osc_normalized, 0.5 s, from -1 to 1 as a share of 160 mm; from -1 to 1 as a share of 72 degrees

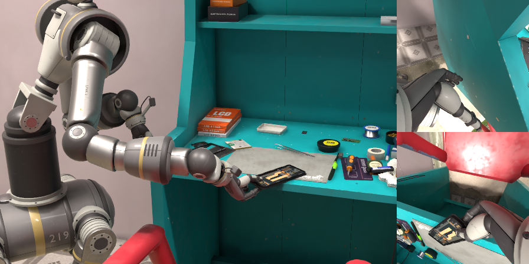R 507 -609 755, 98 17 0, 0 0 -100, 1, tips 12 32 104, 16 46 105, 6 46 104, -8 34 53, -17 33 48. L 356 -233 726, -15 -90 -41, -48 -30 83, 81, tips 13 10 103, 18 -89 104, 3 -89 105, -11 -90 102, -24 -88 86. Camera -230 -1834 1407, 39 86 -34, 90 -43 -3

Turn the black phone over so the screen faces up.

[0.000, -0.001, 0.068, -0.006, -0.004, -0.001, 0.99, 0.000, 0.000, 0.000, 0.000, -0.007, -0.005, 0.000, 0.000, 0.000, 0.001, -0.001, -0.015, -0.003, 0.001, -0.016, 0.000, 0.000, 0.000, 0.000, 0.000, 0.000, -1.00, 0.000, 0.000, 0.000, 0.000, 0.000, 0.000, 0.000, 0.000, 0.000, 0.000, 0.000, 0.000, 0.000, 0.000, 0.000]
